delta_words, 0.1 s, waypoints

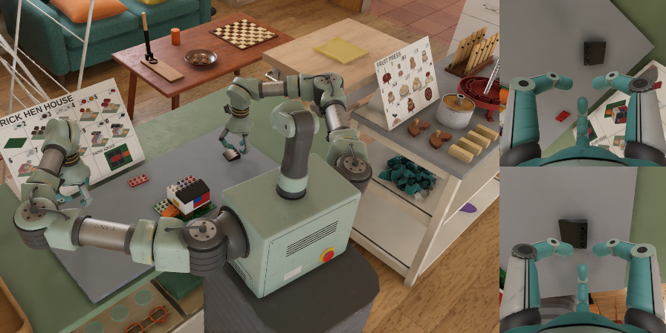R 18 1069 1340, 0 100 0, 100 0 2, 32, tips 0 -24 133, 21 13 132, -21 12 133. L -443 1015 1002, 1 100 0, -96 1 -28, 33, tips 0 24 133, 21 -13 133, -21 -13 133. Base. Camera 1965, 4 65 76, 100 -6 0

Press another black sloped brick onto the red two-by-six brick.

R down 7 away 1 tipaway 0 close 5t500505500i497498500m504498500 L left 1 near 1 close 1t500500500i500500500m500499500 B500500499
